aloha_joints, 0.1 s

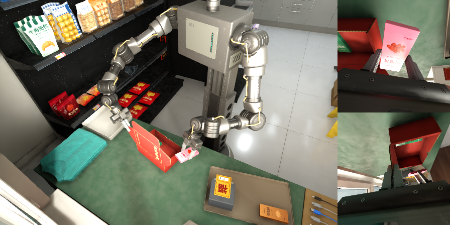R joints 68 20 -95 52 -50 26 28, 605 -119 185, -5 63 -78, -100 -9 0, 2. L joints 9 22 -22 105 -66 -71 84, 452 213 124, 38 -5 -92, 16 99 1, 57. Torso joints 928. Base. Camera 931 678 1073, -45 -57 -69, -74 67 -6
[0.156, 0.383, -0.383, 1.835, -1.153, -1.243, 1.460, 0.52, 1.183, 0.357, -1.651, 0.900, -0.867, 0.462, 0.489, 0.02, 0.928, 0.000, 0.000, 0.000]

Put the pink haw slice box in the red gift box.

[0.240, 0.303, -0.572, 1.758, -0.894, -1.354, 1.459, 0.49, 1.182, 0.357, -1.651, 0.899, -0.866, 0.463, 0.488, 0.00, 0.928, 0.000, 0.000, 0.000]
